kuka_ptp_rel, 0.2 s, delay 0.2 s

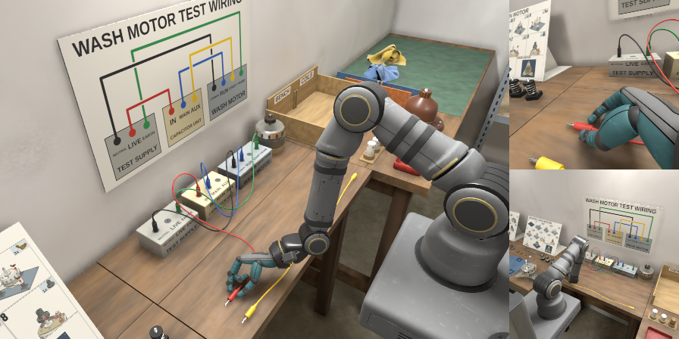R joints 7 61 17 121 -36 -53 49, 441 218 13, 2 79 -61, 100 0 3, 6, tips 13 26 104, 13 53 105, 5 36 62. Torso joints 595. Base. Camera 109 621 742, 46 -66 -60, -83 -56 0

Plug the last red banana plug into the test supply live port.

PTP_REL {A1 -0.02, A2 0.05, A3 0.02, A4 -0.14, A5 0.00, A6 0.10, A7 0.04}
GRIP(5.0)
SET_thumb({thumb_x 0.5, thumb_y 4.7, thumb_z -0.1})
SET_index({index_x 0.4, index_y -3.8, index_z -0.1})
